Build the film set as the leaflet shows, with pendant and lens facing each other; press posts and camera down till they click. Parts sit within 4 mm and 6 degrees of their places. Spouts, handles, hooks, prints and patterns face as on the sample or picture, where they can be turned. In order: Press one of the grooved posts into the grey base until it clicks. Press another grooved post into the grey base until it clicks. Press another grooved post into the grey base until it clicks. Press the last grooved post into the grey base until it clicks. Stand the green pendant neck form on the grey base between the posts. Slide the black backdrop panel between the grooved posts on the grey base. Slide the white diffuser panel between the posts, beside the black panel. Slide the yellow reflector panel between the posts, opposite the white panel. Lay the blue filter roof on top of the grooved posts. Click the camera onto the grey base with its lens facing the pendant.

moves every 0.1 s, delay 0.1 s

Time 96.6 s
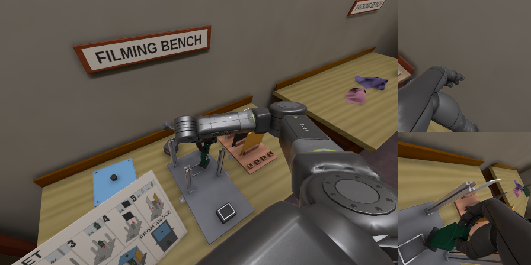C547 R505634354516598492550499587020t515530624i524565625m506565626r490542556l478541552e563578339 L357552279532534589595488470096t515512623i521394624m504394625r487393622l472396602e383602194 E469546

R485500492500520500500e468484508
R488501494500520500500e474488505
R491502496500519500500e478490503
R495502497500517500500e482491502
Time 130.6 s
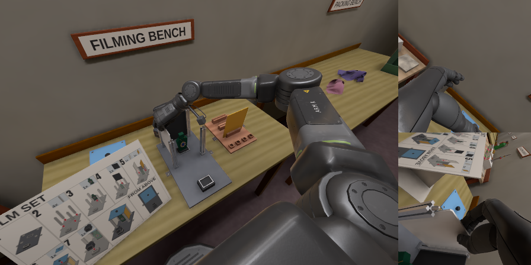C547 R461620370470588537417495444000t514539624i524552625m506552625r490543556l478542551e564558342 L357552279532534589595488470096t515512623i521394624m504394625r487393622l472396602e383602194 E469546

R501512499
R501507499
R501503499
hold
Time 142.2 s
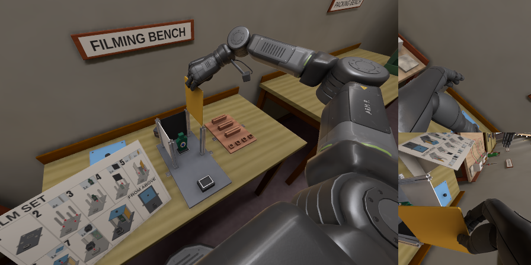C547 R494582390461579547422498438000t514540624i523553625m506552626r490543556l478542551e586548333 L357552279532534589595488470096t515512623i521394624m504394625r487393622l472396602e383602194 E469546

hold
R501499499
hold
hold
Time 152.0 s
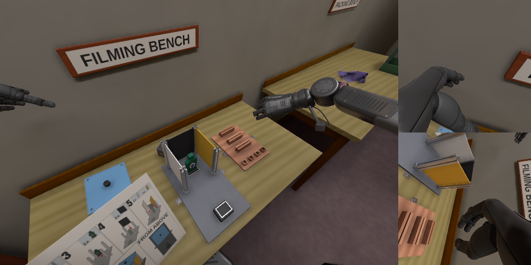C547 R569607374488579560402498482018t515530624i524563625m506564625r490540566l479539560e624556282 L392562342532570563590500455096t515512623i521394624m504394625r487393622l472396602e370585253 E496546

hold
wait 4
Lr500504501
Li501500500m501500500r500524499l501512505
Li502500500m502500500r501558481l505543504
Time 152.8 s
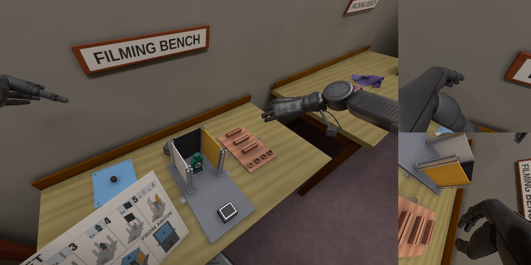C547 R573607372489579560401498485018t515530624i524563625m506564625r490540566l479539560e625556278 L395562345534570563588500453096t515512623i521394624m504394625r487395622l472396602e371585257 E498546

Lr502561455l507563481
Li502500500r503540449l506551455
Ll502524457
Lr501501487
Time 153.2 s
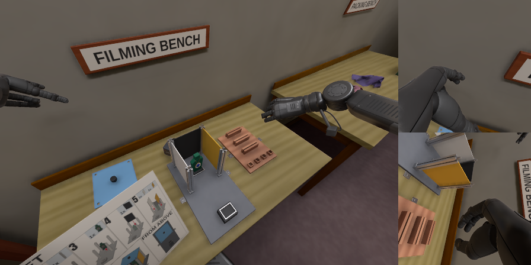C547 R573607372489579560401498485018t515530624i524563625m506564625r490540566l479539560e625556278 L395562345534570563588500453096t515512623i523395624m506394625r489459583l478459587e371585257 E498546

Ll501500494
L500502499499500500500t500497501i500507501m500504500r500500496l501500496
L501513499496498502500t500491501i500512501m500509500
L502526498493496504500t500489501i500514501m500512500
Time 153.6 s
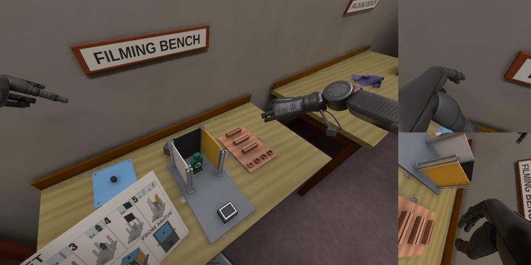C547 R573607372489579560401498485018t515530624i524563625m506564625r490540566l479539560e625556278 L395563345534571562588500453096t515512623i524396625m506394625r490460569l479462562e371585257 E498546

L504540497489494506500t500489500i500512500m500512500
L504550497485493507500t500489500i500511500m500512500
L504555496483493507500t500487500i500511500m500512500
L502555495483492506500t500488500i500504500m500511500
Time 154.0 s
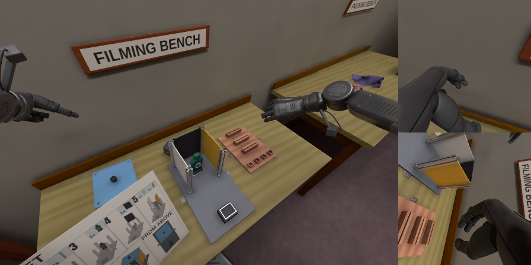C547 R573607372489579560401498485018t515530624i524563625m506564625r490540566l479539560e625555278 L396582344521584550592500461069t515497624i524415626m506411625r490460566l479461560e372588258 E498546

L501555494483492506500t500495500i500504500m501505500
L500555494483492506500t500496500m501504500
L500556494482492505500t500497500i500503500m500502500l500500499e511512510
L500556495482492505500t500501500i500501500m500501500
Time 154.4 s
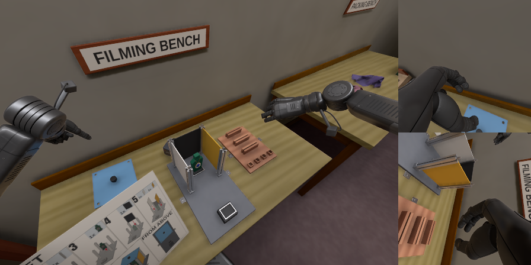C547 R573607372489579560401498485018t515530624i524563625m506564625r490540566l479539560e625556278 L396606341509595530596500472053t515488624i524420626m507419625r490460566l479461560e377594261 E498546

L500555496482492505500t500498500i500502500m500502500
L502555497483493504500t500499500i500499500m500501500e514511514
L505556499482492503500m500501500e513504519
L506555501483492502500i500499500m500499500e516503523
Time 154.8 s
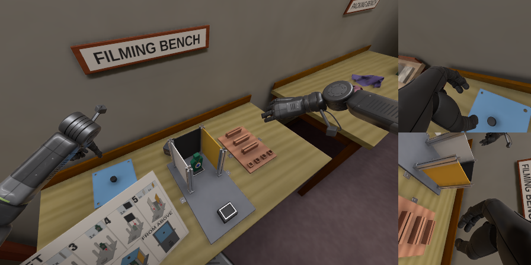C547 R573607372489579560401498485018t515530624i524563625m506564625r490540566l479539560e625555278 L396627339502600508598500482050t515486624i524421626m506421625r490460566l479461559e381598265 E498546

L508556503482492502500e523508526
L508552503484493502500
L506542501487495501500
L503529499491496500500
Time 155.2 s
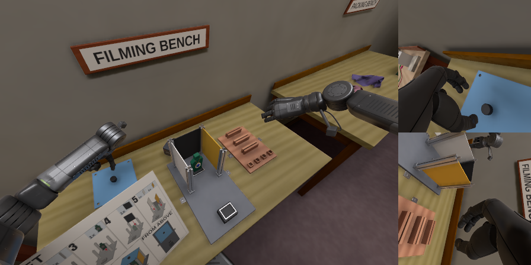C547 R573608372490579560401498485018t515530624i524563625m506564625r490540566l479539560e625555277 L400653339499598480600500494051t515486624i524420626m506420625r490460566l479461559e393603276 E498546

L501514499
hold
hold
hold
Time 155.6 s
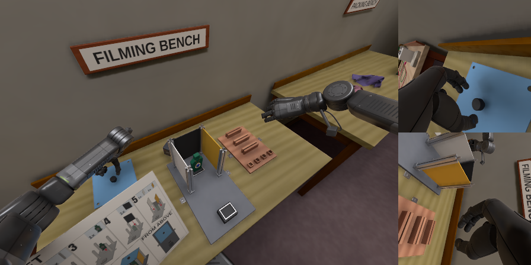C547 R573607372489579560401498485018t515530624i524563625m506564625r490540566l479539560e625555277 L400659339499597474600500497051t515486624i524420626m506420625r490460566l479461559e395604278 E498546

hold
hold
L498499500
hold
L499499500
